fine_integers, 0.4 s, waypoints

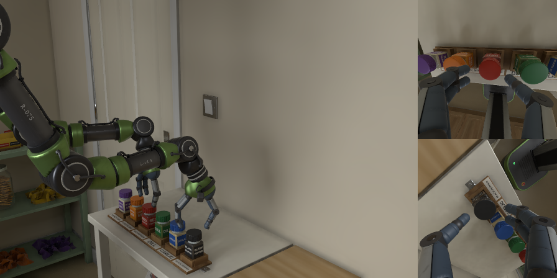R 616 -214 983, -15 9 -99, -84 51 17, 62, tips 0 -40 145, 12 39 147, -12 39 147. L 614 41 984, 1 17 -99, -9 -98 -17, 61, tips 0 40 146, 12 -39 147, -12 -38 147. Base. Camera -120 -1217 1596, 60 75 -27, 78 -62 -1
61619,-21393,98286,14977,-26571,-2323,6204,0,-4028,14513,1152,3899,14677,-1151,3872,14690,61353,4090,98400,-29695,1365,-47,6122,0,3980,14585,1151,-3858,14657,-1152,-3846,14670,0,0,0

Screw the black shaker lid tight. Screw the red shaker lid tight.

61592,-21422,98304,14980,-26571,-2327,6253,0,-4054,14515,1151,3933,14680,-1151,3906,14693,61566,3773,98244,-28215,-10032,798,6163,0,3973,14590,1151,-3889,14660,-1152,-3878,14673,-4,2,0
